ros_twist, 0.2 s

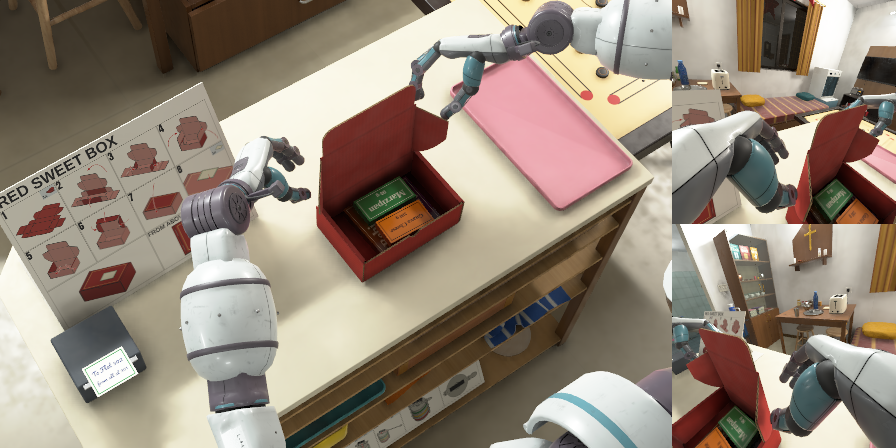R 796 -114 186, -16 64 -75, 94 34 8, 45, tips 21 25 153, 30 91 155, 5 91 154. L 789 188 188, -14 -64 -76, -95 30 -8, 45, tips 21 -26 153, 30 -91 155, 6 -91 154. Base. Camera -32 662 1627, 42 -29 -86, -55 -84 1

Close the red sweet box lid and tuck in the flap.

right_twist: {linear: {x: -0.030, y: 0.054, z: -0.024}, angular: {x: -0.03, y: 0.36, z: -0.44}}
right_gripper: {position: 0.045}
right_thumb: {thumb_x: 0.000, thumb_y: 0.000, thumb_z: 0.000}
right_index: {index_x: 0.000, index_y: 0.000, index_z: 0.000}
right_middle: {middle_x: 0.000, middle_y: 0.000, middle_z: 0.000}
left_twist: {linear: {x: -0.026, y: -0.056, z: -0.021}, angular: {x: 0.00, y: 0.35, z: 0.46}}
left_gripper: {position: 0.045}
left_thumb: {thumb_x: 0.000, thumb_y: 0.000, thumb_z: 0.000}
left_index: {index_x: 0.000, index_y: 0.000, index_z: 0.000}
left_middle: {middle_x: 0.000, middle_y: 0.000, middle_z: 0.000}
cmd_vel: {linear: {x: 0.000, y: 0.000}, angular: {z: 0.00}}
